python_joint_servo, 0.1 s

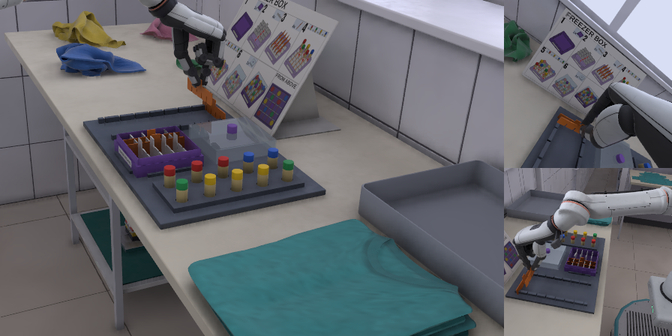R joints -24 21 73 -39 58 21, 744 249 973, 9 0 -100, 99 -5 9, 0, tips 21 56 176, 24 73 178, 9 61 96, -14 57 86, -30 57 77. Torso joints 302. Base. Camera 138 -1096 1460, 44 79 -43, 88 -47 5
arm.servo_j([-0.417, 0.367, 1.266, -0.673, 1.014, 0.359])
arm.gripper.move(0.000)
arm.move_thumb(0.021, 0.056, 0.176)
arm.move_index(0.024, 0.073, 0.178)
arm.move_middle(0.009, 0.061, 0.096)
arm.move_ring(-0.014, 0.057, 0.086)
arm.move_little(-0.030, 0.057, 0.077)
torso.move(0.302)
base.move(0.000, 0.000, 0.000)

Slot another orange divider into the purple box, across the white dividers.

arm.servo_j([-0.377, 0.300, 1.310, -0.550, 0.975, 0.172])
arm.move_thumb(0.023, 0.068, 0.172)
arm.move_index(0.025, 0.061, 0.174)
arm.move_middle(0.009, 0.061, 0.093)
arm.move_ring(-0.014, 0.058, 0.083)
arm.move_little(-0.030, 0.058, 0.075)
